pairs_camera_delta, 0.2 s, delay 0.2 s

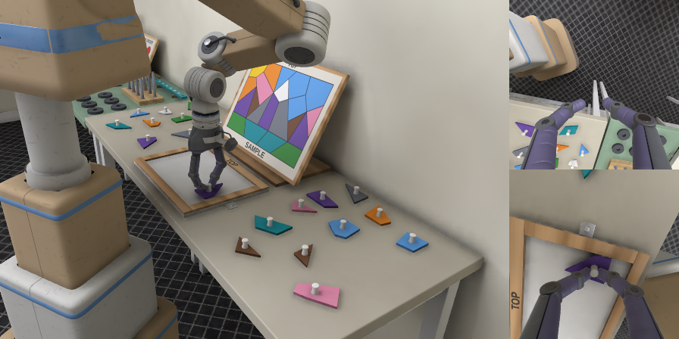R -108 34 1012, -3 89 45, -69 31 -65, 4, tips 0 -11 146, 0 9 146. L -656 -258 1268, -2 89 45, -74 -32 59, 25, tips 0 21 146, 0 -21 146. Base. Camera 528, 2 -89 -45

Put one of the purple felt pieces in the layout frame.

R: position x=+1 y=+1 z=-1 grip=-4 thumb thumb_x=+0 thumb_y=+5 thumb_z=-2 index index_x=+0 index_y=-6 index_z=-2 | L: position x=+0 y=+0 z=+0 rotation rx=+0.0 ry=+0.0 rz=+0.1 index index_x=+0 index_y=+0 index_z=+0 | base forward=+0 left=+0 turn_left=+0.0
